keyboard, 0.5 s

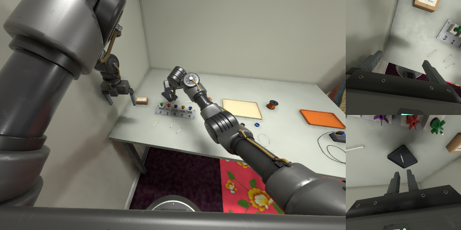R -8 487 636, -13 80 58, -97 0 -22, 20. L -256 429 452, 0 100 0, 100 0 -3, 110. Camera 583, 0 76 65, 100 0 0

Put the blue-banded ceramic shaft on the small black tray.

R> d2 r17 s9
